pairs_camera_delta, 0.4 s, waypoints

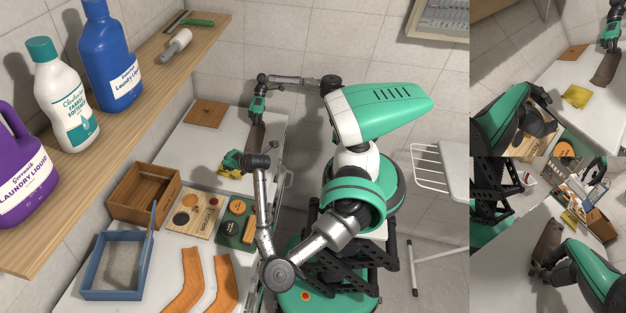R 124 -171 1622, -2 73 68, -24 66 -71, 0, tips 14 35 125, 24 49 125, 7 49 126, -10 40 62, -21 40 56. L 10 45 1186, 0 52 85, 69 62 -38, 36, tips 15 -21 124, 24 -72 126, 7 -72 125, -10 -41 66, -21 -39 60. Base. Camera 1043, 0 -71 -70

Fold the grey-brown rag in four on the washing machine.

R: position x=-10 y=-13 z=-65 rotation rx=+5.4 ry=+0.8 rz=-0.9 thumb thumb_x=+2 thumb_y=+18 thumb_z=-6 index index_x=-2 index_y=-7 index_z=-3 middle middle_x=-1 middle_y=-8 middle_z=-4 ring ring_x=+0 ring_y=+1 ring_z=-4 little little_x=+0 little_y=+1 little_z=-3 | L: position x=+0 y=+0 z=+0 grip=+1 thumb thumb_x=+0 thumb_y=+0 thumb_z=+0 index index_x=+0 index_y=+0 index_z=+0 middle middle_x=+0 middle_y=+0 middle_z=+0 little little_x=-1 little_y=+0 little_z=-1 | base forward=+0 left=+0 turn_left=+0.0
